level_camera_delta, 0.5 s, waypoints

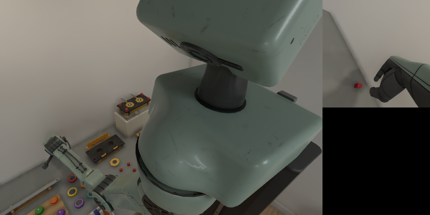R -536 829 633, 7 92 40, -87 -14 47, 9, tips 19 36 148, 21 76 150, 8 52 89, -13 48 79. Base. Camera 931, 3 62 79, 100 -5 0

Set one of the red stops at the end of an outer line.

R510508502472552527499t500500500i501500500m500500500r500501500 B500500500
